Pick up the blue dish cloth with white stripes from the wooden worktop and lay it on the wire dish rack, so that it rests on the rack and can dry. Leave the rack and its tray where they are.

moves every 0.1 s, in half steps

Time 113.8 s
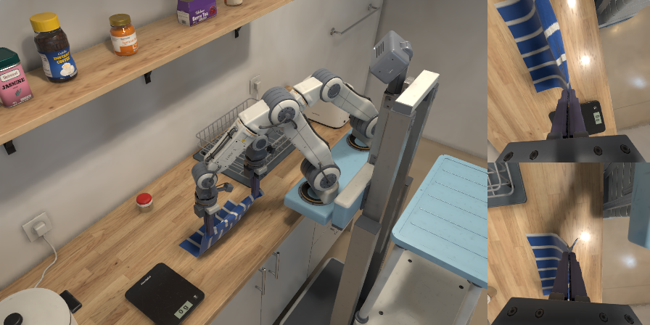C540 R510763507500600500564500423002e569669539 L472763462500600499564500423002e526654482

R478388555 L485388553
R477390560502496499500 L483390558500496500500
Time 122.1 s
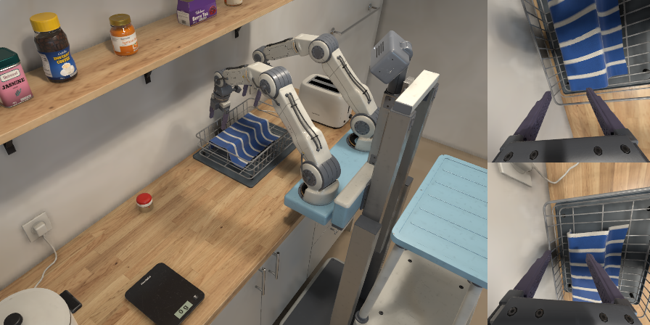C540 R509750652479596516565526428070e577665602 L473750606483596520565526429070e527667541

R567410447500500500507 L567410447500500500507
R571420446 L571418446
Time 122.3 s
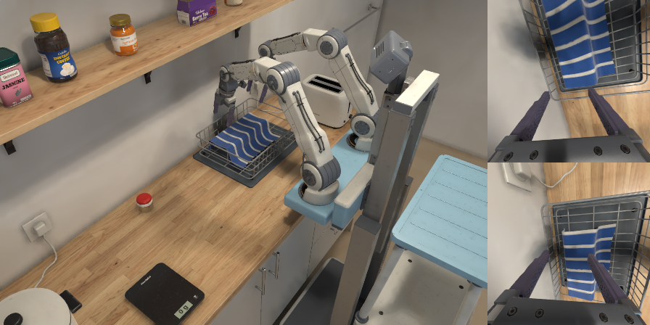C540 R515742647479596516565526428077e583659597 L479742601483596520565527429077e533660535

R571428446500500500503 L571426446499500498503
R559442454 L558442452
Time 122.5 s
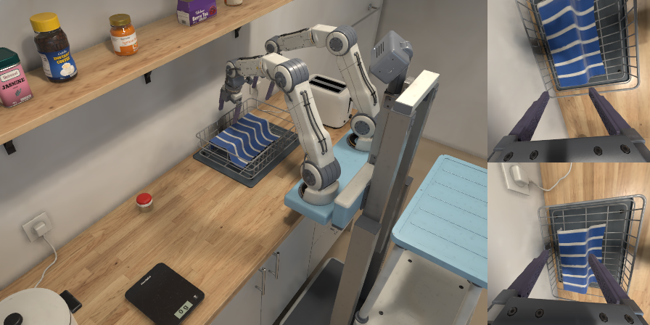C540 R520737643479596516565526429080e590653592 L484737597483596520565527429080e538655529

R545458463 L545458463
R527476479 L527476479
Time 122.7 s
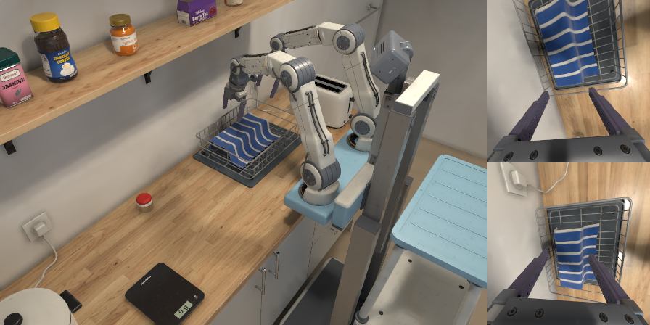C540 R524732639478596516565527429080e595650588 L488732593483596520565526429080e542652525

R513490489 L513490489
hold
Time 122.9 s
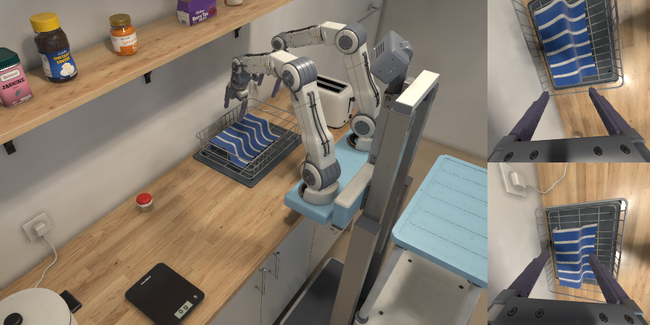C540 R526731638479596516565526429080e597649587 L490731592483597520565526429080e544651523

L500500500
hold
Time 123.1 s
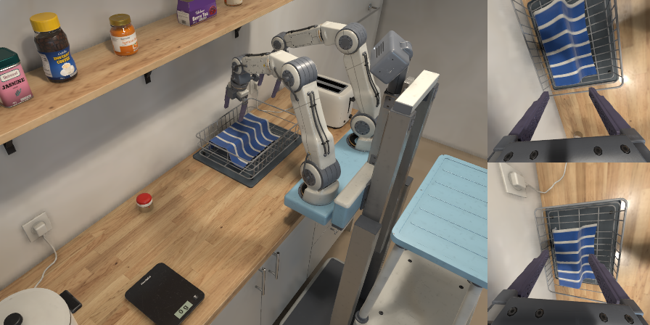C540 R526731638479596516565526429080e597649586 L490731592483597520565526429080e544651523

hold
hold
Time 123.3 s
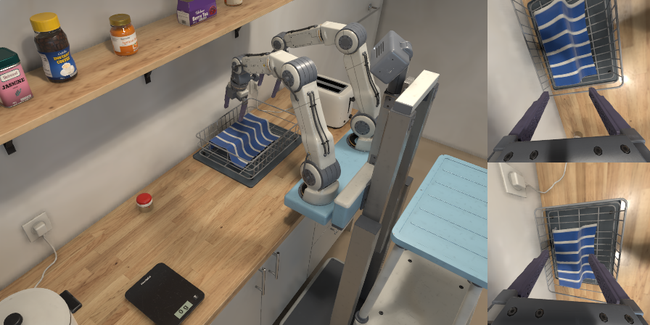C540 R526731638479596516565526428080e597649587 L490731592483597520565526429080e544651523

hold
hold
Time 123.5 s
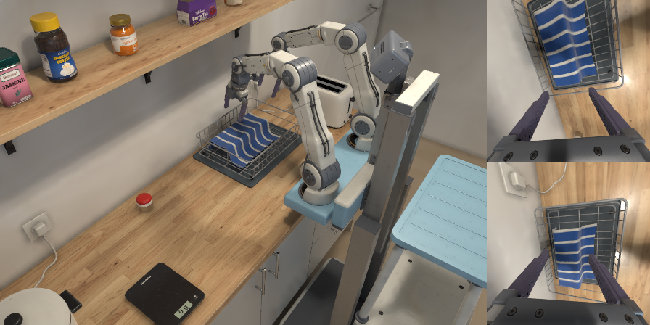C540 R526731638479596516565526428080e597649587 L490731592483597520565526429080e544651523

hold
hold
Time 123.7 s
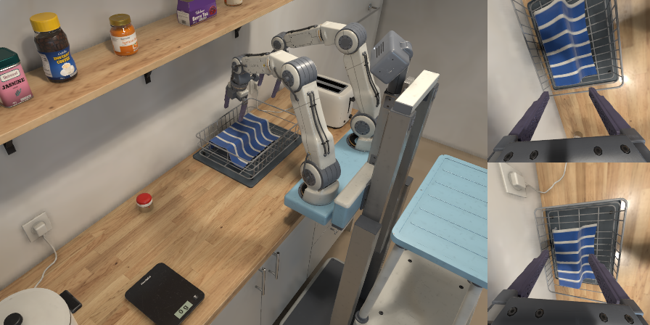C540 R526731638479596516565526428080e597649587 L490731592483597520565526429080e544651523

hold
hold
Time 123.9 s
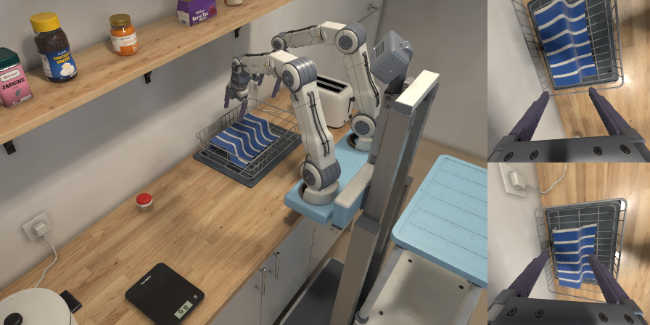C540 R526731638479596516565526428080e597649587 L490731592483597520565526429080e544651523

hold
hold
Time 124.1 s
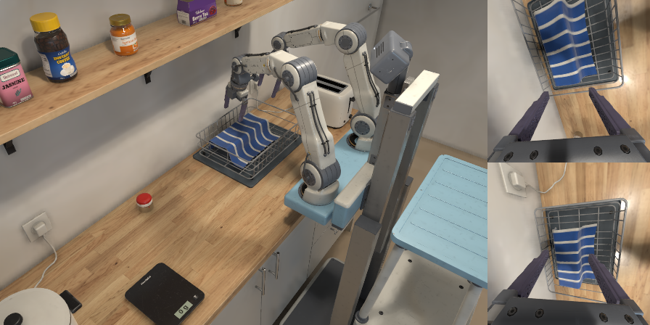C540 R526731638479596516565526428080e597649587 L490731592483597520565526429080e544651523

done
